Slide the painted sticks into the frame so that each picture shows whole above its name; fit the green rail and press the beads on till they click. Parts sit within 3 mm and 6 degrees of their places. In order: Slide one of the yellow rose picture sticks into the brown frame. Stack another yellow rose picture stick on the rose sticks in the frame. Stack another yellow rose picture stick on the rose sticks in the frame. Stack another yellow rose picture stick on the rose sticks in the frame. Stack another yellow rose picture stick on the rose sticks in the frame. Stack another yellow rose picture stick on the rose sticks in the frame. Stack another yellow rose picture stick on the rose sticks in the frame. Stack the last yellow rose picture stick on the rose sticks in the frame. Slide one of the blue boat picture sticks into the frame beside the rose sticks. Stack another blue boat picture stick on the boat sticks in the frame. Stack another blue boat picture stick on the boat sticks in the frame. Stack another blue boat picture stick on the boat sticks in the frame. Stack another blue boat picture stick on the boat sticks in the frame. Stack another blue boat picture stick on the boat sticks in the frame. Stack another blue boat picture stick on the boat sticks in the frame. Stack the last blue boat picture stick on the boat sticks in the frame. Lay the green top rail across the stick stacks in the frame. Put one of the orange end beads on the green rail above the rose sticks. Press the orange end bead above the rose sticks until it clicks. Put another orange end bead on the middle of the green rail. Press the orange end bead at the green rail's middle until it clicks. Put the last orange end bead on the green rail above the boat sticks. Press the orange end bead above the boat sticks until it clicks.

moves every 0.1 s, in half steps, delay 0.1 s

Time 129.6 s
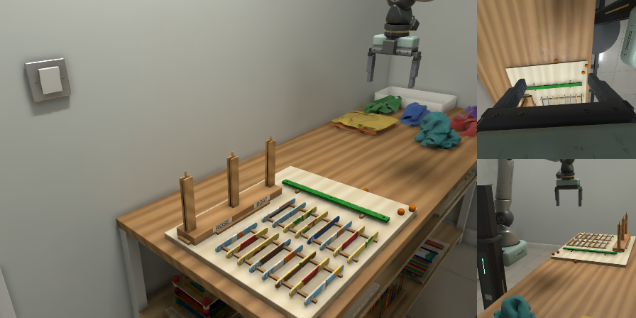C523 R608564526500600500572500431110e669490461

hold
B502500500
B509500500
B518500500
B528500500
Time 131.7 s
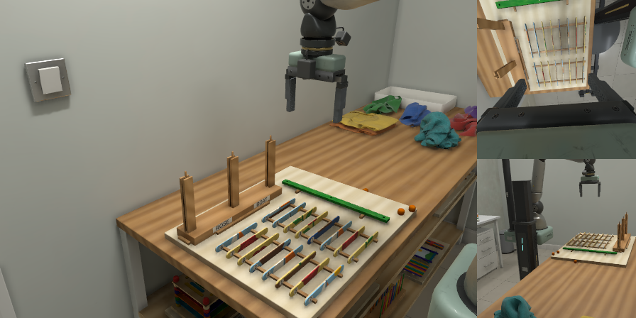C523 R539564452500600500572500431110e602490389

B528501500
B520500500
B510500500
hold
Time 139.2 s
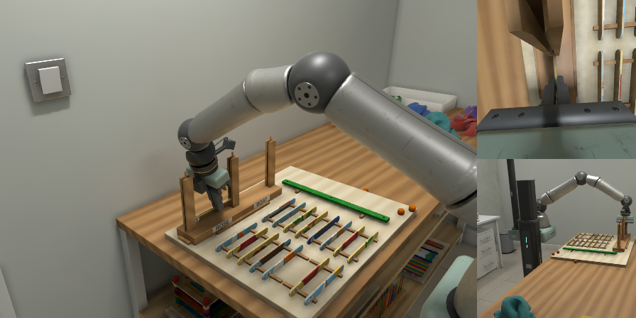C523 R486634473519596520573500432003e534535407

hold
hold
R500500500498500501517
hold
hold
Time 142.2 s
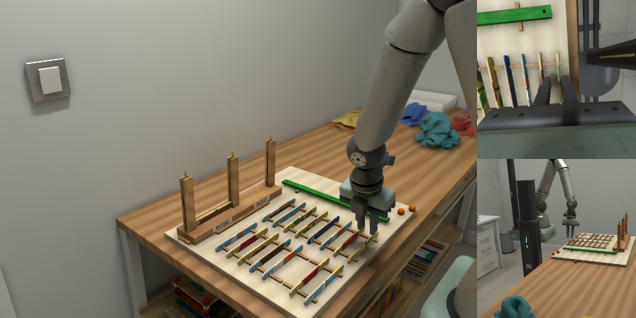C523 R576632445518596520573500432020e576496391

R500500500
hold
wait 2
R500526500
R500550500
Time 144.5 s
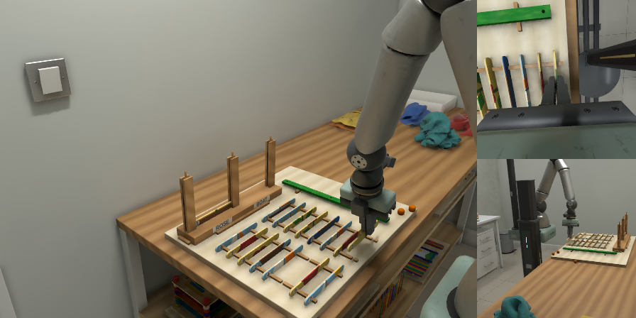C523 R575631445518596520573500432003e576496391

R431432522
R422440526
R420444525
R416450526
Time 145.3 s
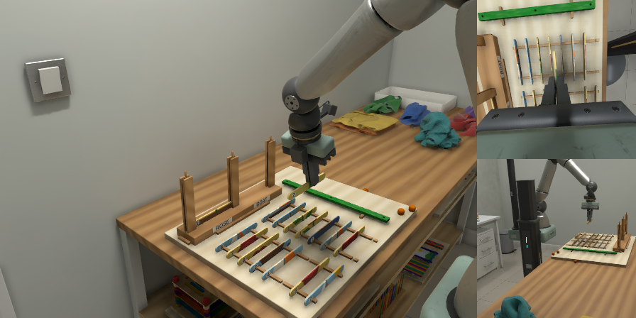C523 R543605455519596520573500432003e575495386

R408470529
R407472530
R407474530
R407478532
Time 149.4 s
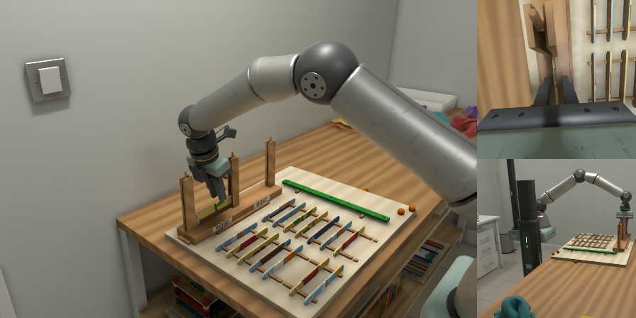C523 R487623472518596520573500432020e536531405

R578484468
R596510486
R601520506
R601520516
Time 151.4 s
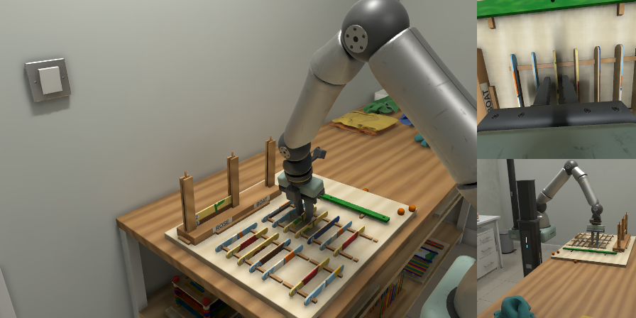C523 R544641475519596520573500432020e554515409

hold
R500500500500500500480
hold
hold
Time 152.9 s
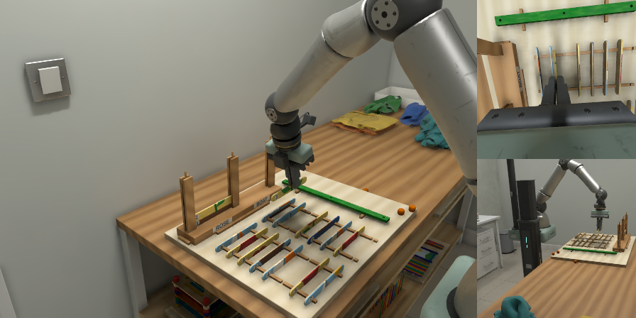C523 R534615475519596520573500432003e561506400

R418438500
R416442499
R411450496
R404458497
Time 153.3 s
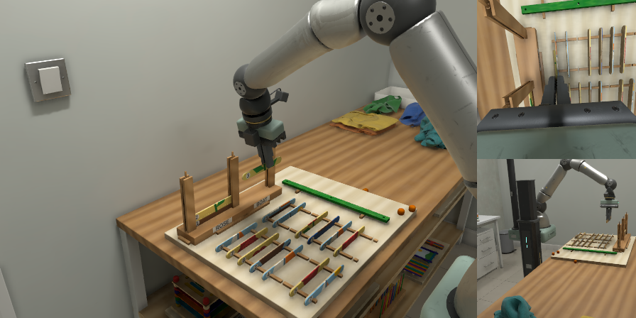C523 R516601475519596520573500432003e557508399

R402466497
R405474498
R418486498
R435496499
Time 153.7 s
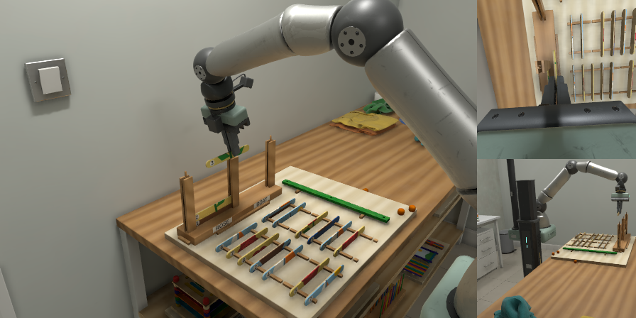C523 R495593474519596520573500432003e547516401

R463500499
hold
hold
hold
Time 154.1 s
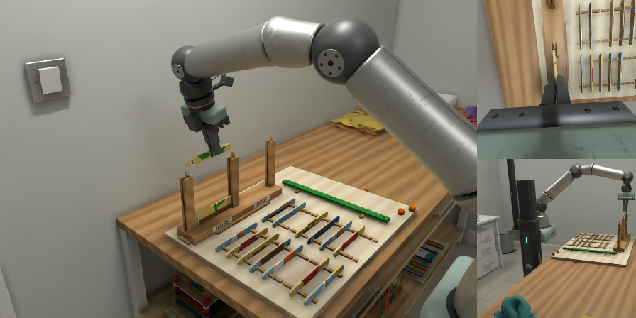C523 R486592473519596520573500432003e542522403

hold
hold
R501500502
hold
R501500502
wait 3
R500518500
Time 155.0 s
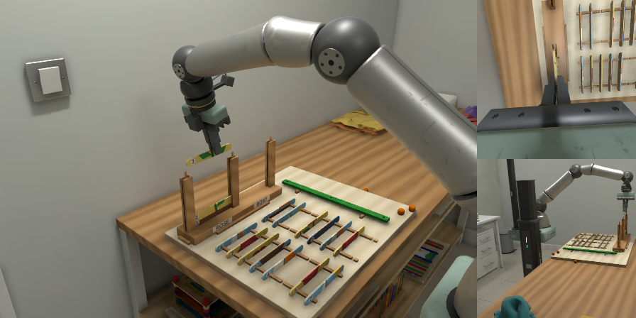C523 R486592474519596520573500432003e542522403

R500536500
R500546500
R500550500
R500564500
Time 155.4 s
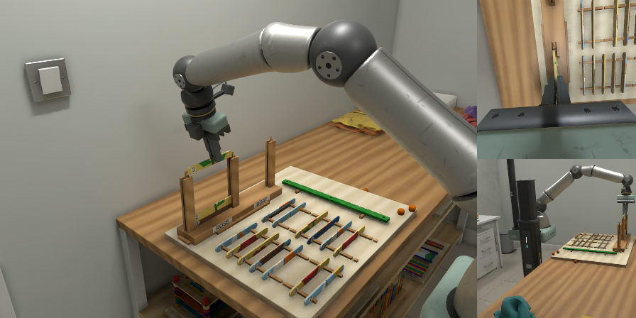C523 R486599474519596520573500432003e541523403

R500580500
R500586500
R500584500
R500566500
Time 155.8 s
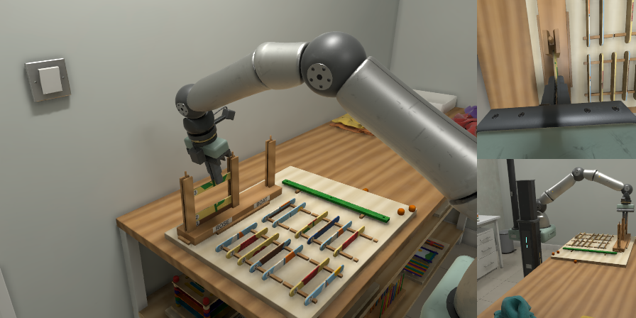C523 R486615474519596520573500432003e538528405

R500544500
R500522500
hold
hold
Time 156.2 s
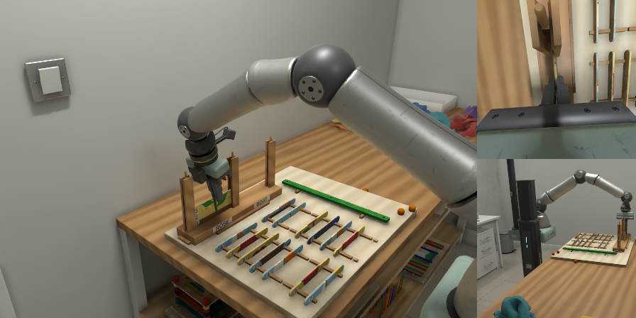C523 R486626474519596520573500432003e535532406

R500500500500498500517
hold
hold
hold
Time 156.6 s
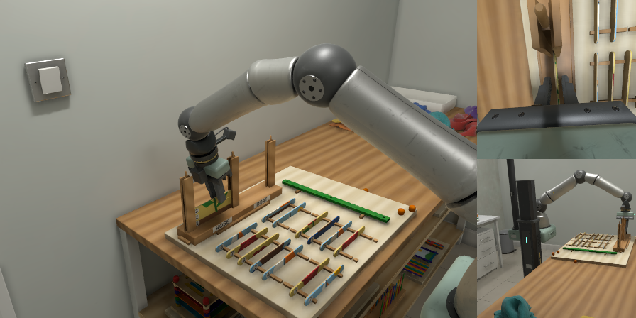C523 R486626474518596520574500432019e535532406

hold
hold
R502474499
R507450495
R524444478
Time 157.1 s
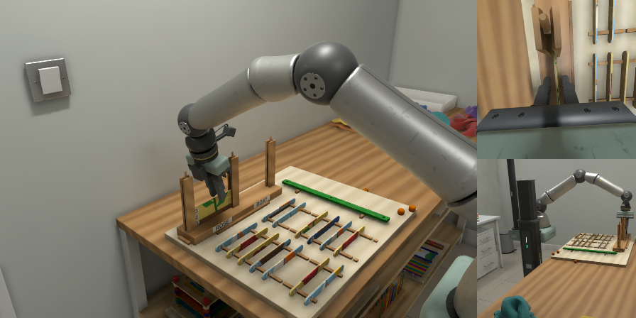C523 R486622474518596520574500433020e536531405

R544456464
R567482463
R584510474
R595524491
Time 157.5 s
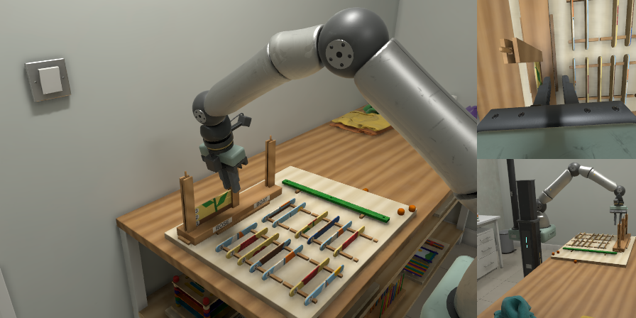C523 R498616467518596520574501433020e544519399

R597526501
R597526505
R597526505
R597524507
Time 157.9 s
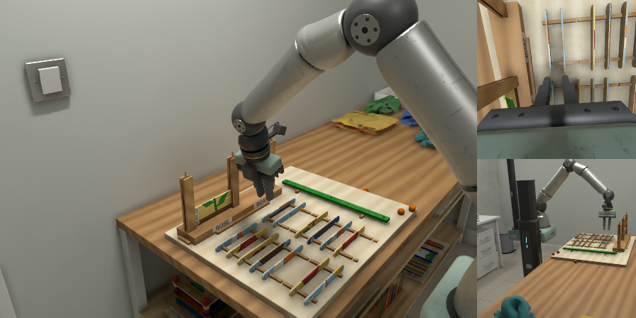C523 R519622467518596520574500433020e552511398

R595524508
R595528508
R591532507
R575532505
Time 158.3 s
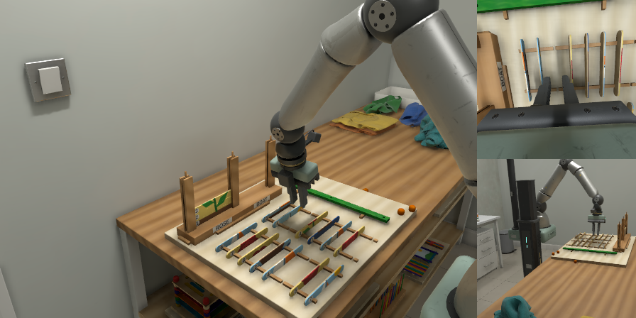C523 R541628469518596520574500433020e560507400

R553528503
R529516502
R509506501
hold
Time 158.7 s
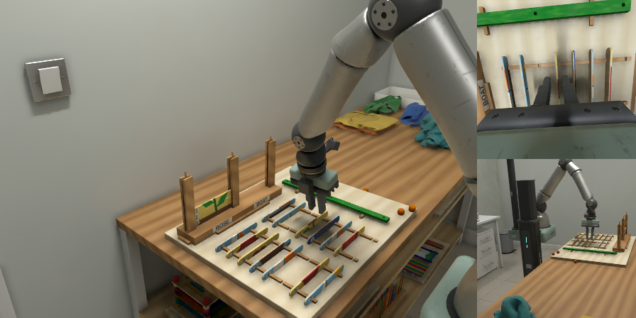C523 R550632469518596520574500433020e562507404

hold
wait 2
R500526500500502500500
R500548500
R500542500
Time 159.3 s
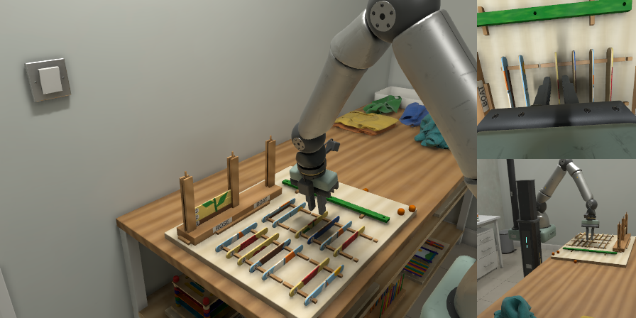C523 R550633469518596520574500432020e561508405

R502522499
R500510500
hold
hold
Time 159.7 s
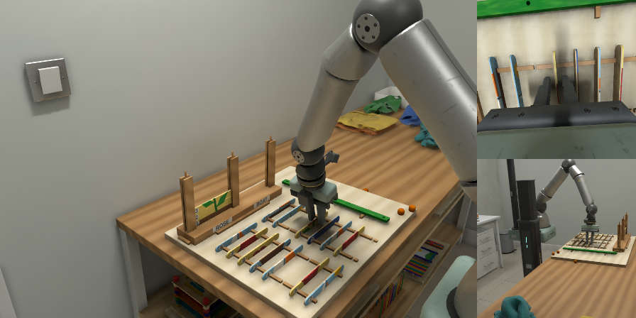C523 R551641469519596520573500432020e558511408

R500498500500500500480
hold
hold
hold
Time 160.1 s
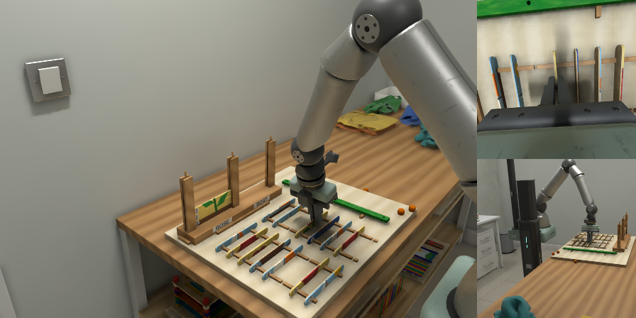C523 R551641469519596520573500432003e558511407

hold
hold
R500476500e504488483
R497450499e517474472
R485428499
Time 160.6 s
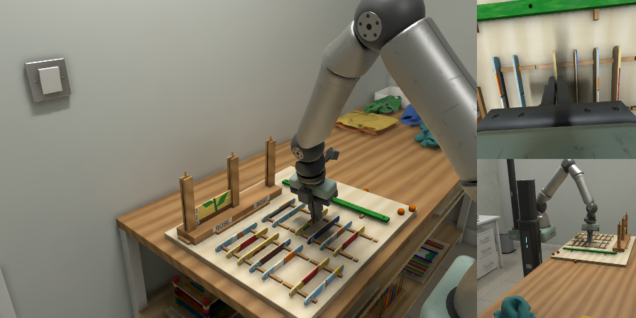C523 R550637469519596520573500432003e558510406

R471416503
R457416504
R446422504
R435430504
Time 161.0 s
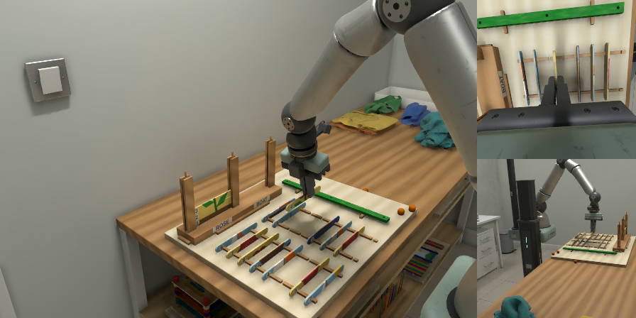C523 R543619470518596520573500432003e564504399

R428434507
R421440507
R419448506
R417454507
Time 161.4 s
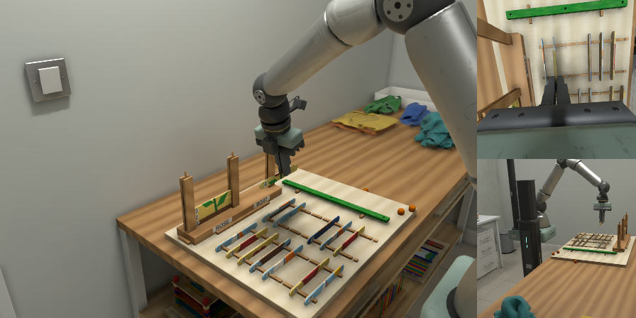C523 R529606471519596520573500432003e563503396

R415456507
R410460507
R408468506
R406476507
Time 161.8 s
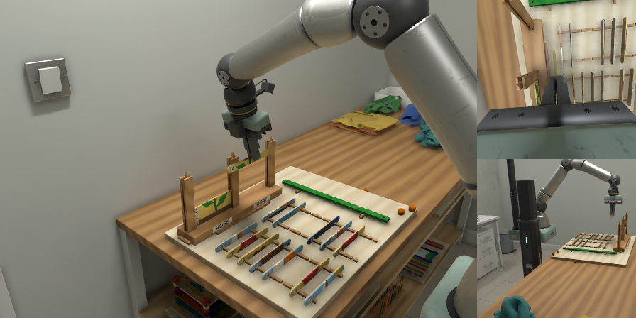C523 R507595472519596520573500432003e555508397

R409482508
R423490506
R442498505
R469500503
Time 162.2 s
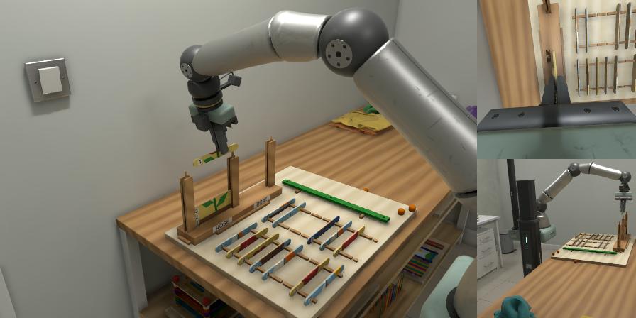C523 R490592473519596520573500432003e544519401

R490500502
hold
hold
R500516500
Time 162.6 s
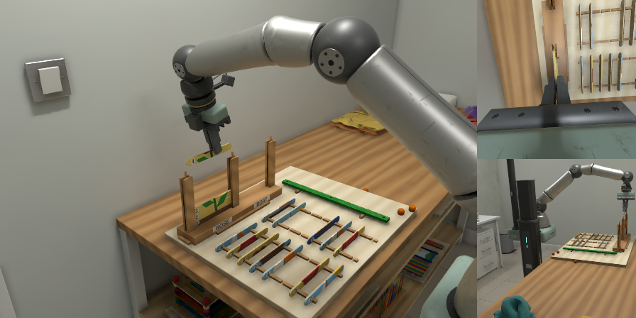C523 R486592474519596520573500432003e542522403

R500534500
R500542500
R502544499
R500556500
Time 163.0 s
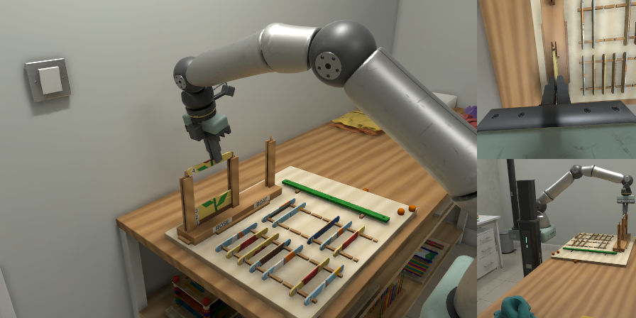C523 R486598474519596520573500432003e541523403

R500568500
R500574500
R500572500
R500556500
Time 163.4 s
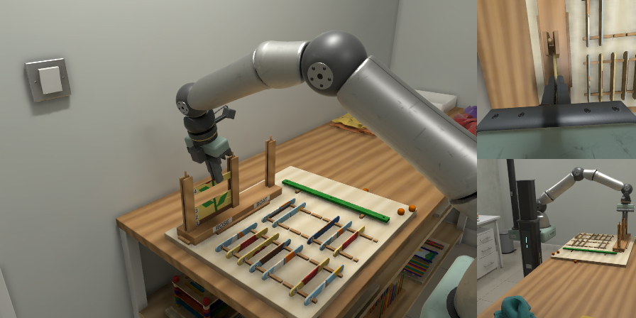C523 R486614474519596520573500432003e538527404

R500538500
R500518500
hold
hold
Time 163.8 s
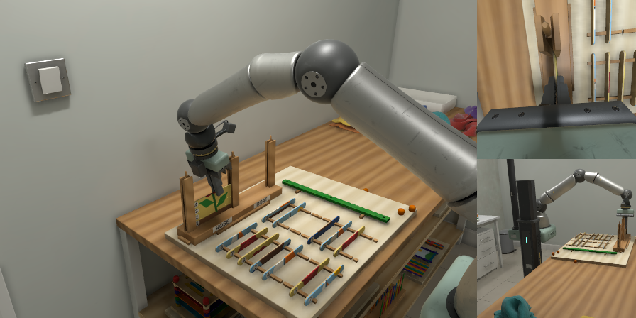C523 R486622474519596520573500432003e536530405

hold
R500500500500498500517
hold
hold
hold
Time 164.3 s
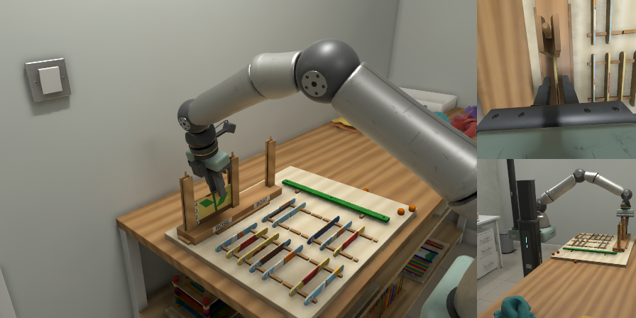C523 R486622474518596520574500432020e536530405

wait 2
R502476499
R507452495
R525448475
R545462455
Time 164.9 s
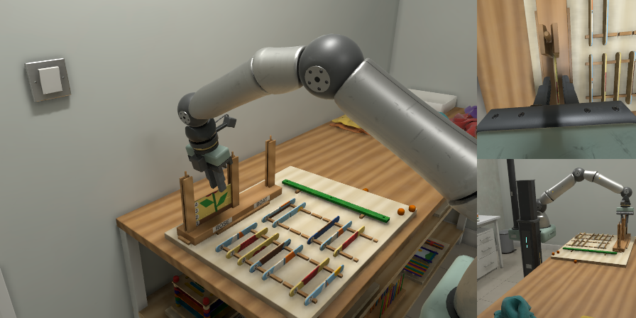C523 R487616473518596520574500432020e538527404

R558486441
R565514436
R566528433
R566528433
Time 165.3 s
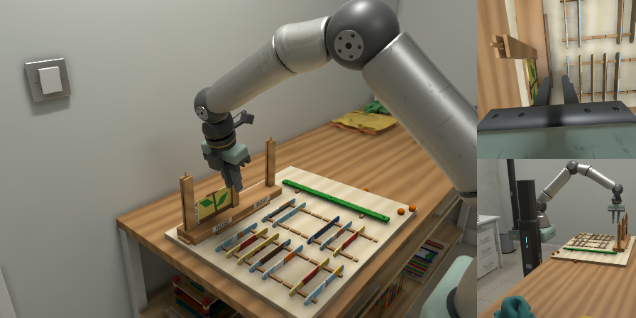C523 R499613461518596520574501433020e547514395

R566526433
R566526433499502498500
R567526435
R567528435
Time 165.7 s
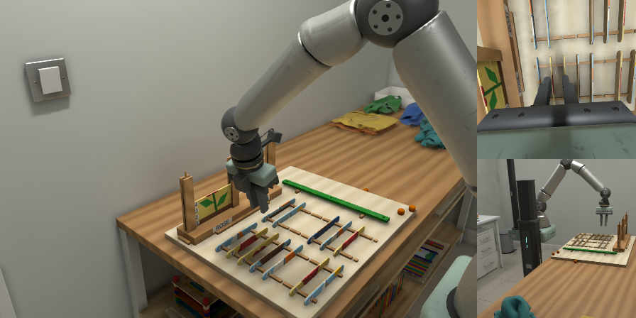C523 R512619448518596520574500432020e554506387

R566528433
R566528433
R565530436
R563532437
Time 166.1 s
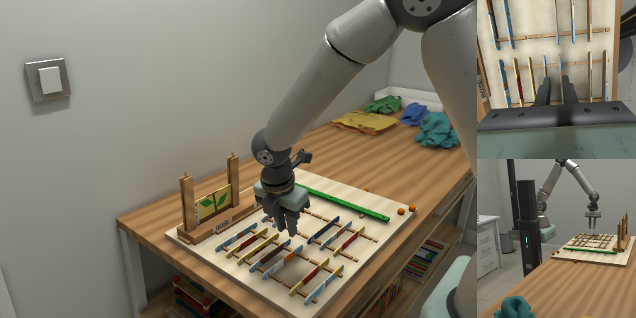C523 R529626432519596520573500432020e561500381

R552530447
R539524461
R521514481
R507504495
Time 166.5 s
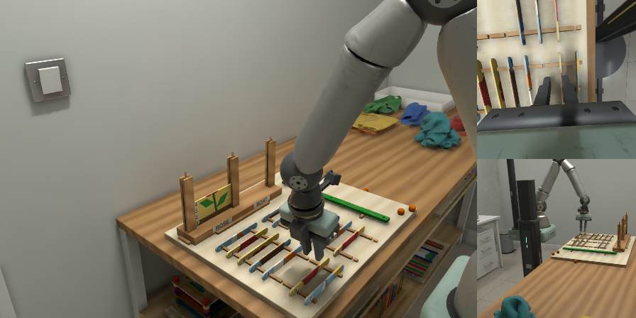C523 R540632421519596520573500432020e564498376

R500500500
hold
hold
hold
R500526500
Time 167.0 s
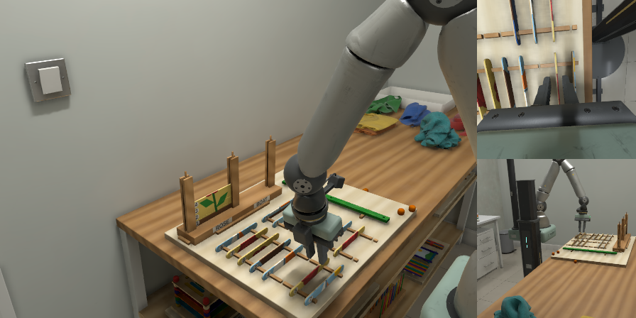C523 R541633420519596520573500432020e564498376

R500548500
R500542500
R500522500
R500510500
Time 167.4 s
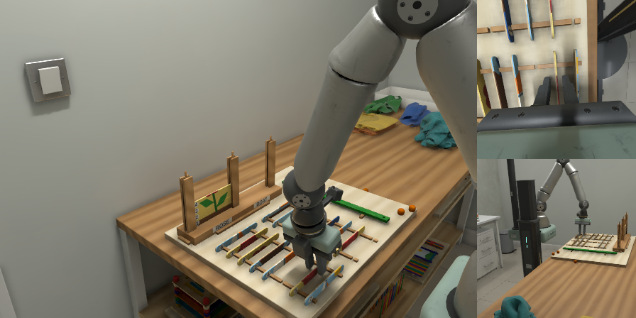C523 R541640420519596520573500432020e557502378

hold
hold
R500500500500500500480
hold
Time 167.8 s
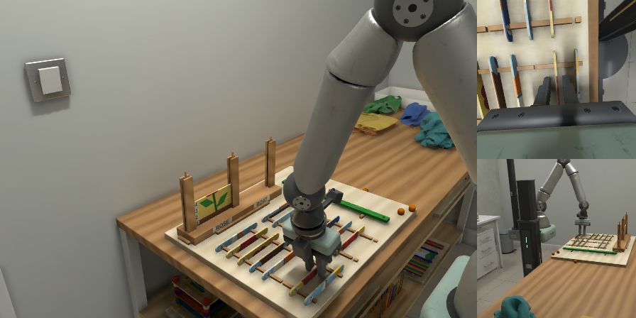C523 R541641420519596520573500432017e556503378

hold
hold
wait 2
R500470500
R495440504
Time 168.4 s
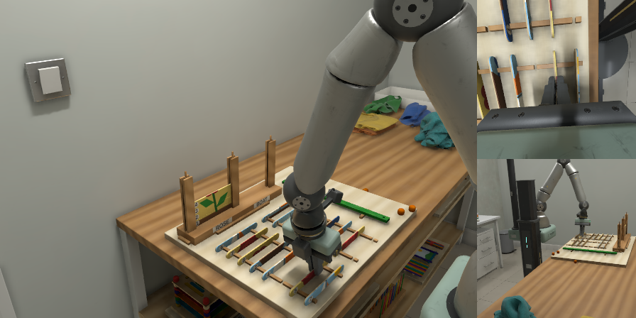C523 R541640420519596520573500432003e556503378

R485420517
R469412531
R458414542
R447422551
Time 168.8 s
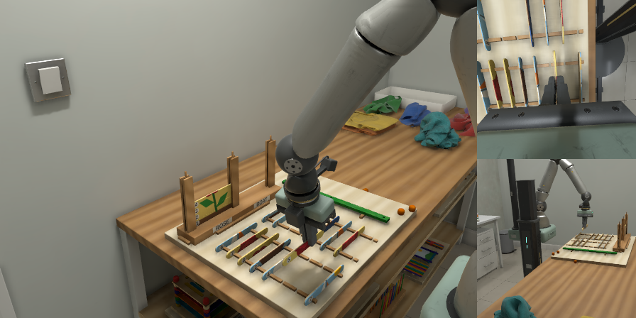C523 R537622425519596520573500432003e569496377

R439432558
R437438563
R436444566
R434450567
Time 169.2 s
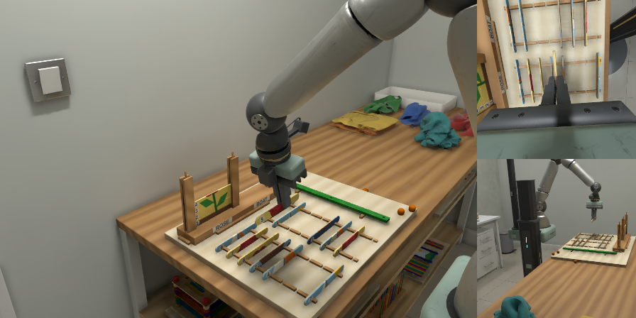C523 R525609436519596520573499432003e569496379

R430456568
R429460571
R428466573
R426470574
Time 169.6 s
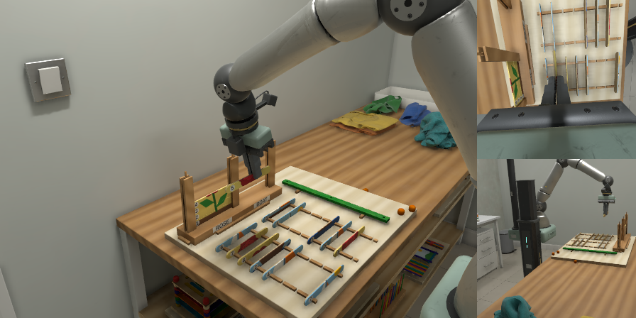C523 R508597453519596520573499432003e559502386

R423476573
R425484572
R437492563
R451496549
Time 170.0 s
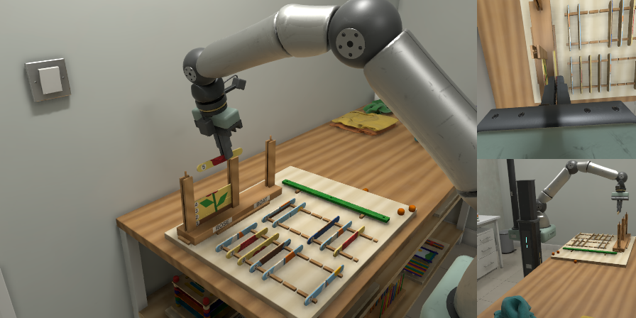C523 R493593467520596520573499432003e547515396

R472498528
hold
hold
hold
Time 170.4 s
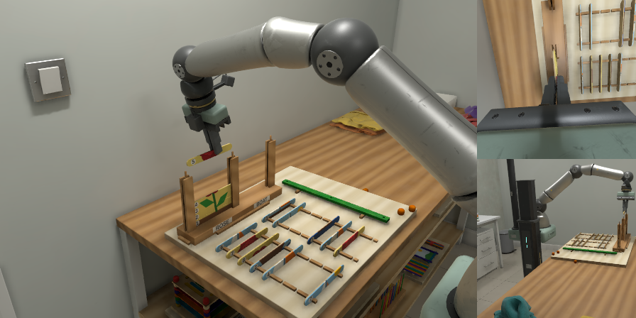C523 R486592474519596520573500432003e541522402

R498520501
R498538501
R499548498e487510494
R499554498
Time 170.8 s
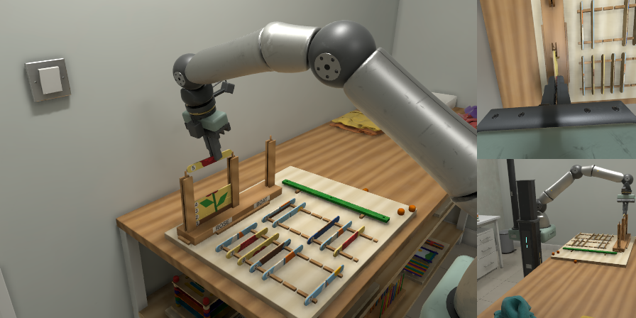C523 R486598474519596520573500432003e541523403

R500568500
R501578502
R500564500
R500544500
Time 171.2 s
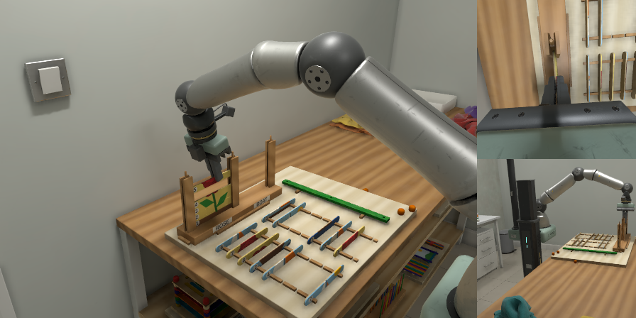C523 R486613474519596520573499432003e537527403

R500522500
R500508500
hold
hold
R500500500500500500517
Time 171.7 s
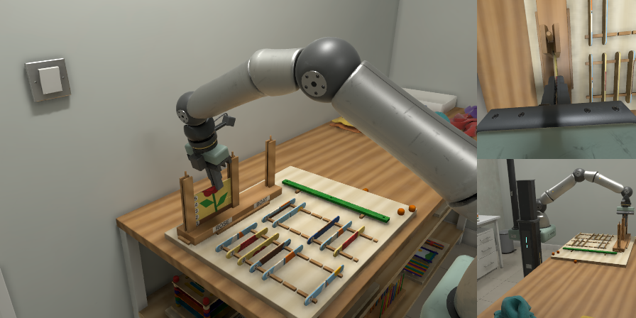C523 R486617474519596520573500432003e536529403

hold
hold
hold
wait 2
R504472499
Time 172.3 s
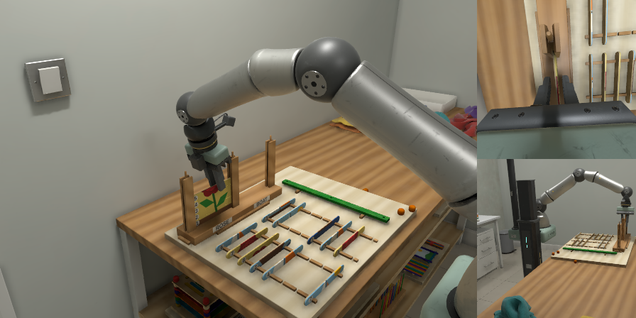C523 R486617474519596520573500432020e536529403

R512446498
R542450488
R576472479
R595498474
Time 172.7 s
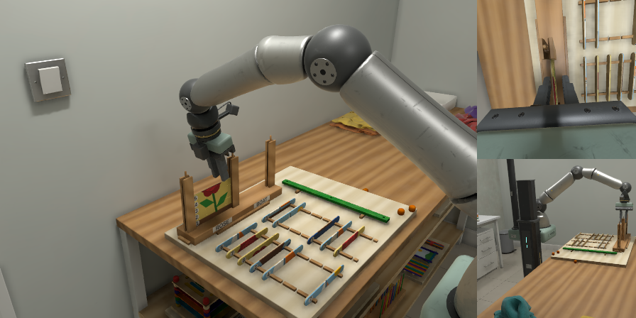C523 R490609473519596520573500432020e540523401

R599522472
R599534472
R601532472
R601532472
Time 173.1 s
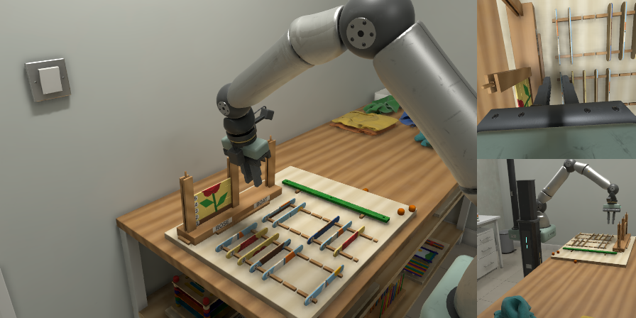C523 R512612467518596520573500432020e551510395

R599532472
R599532474
R601532473
R601532472
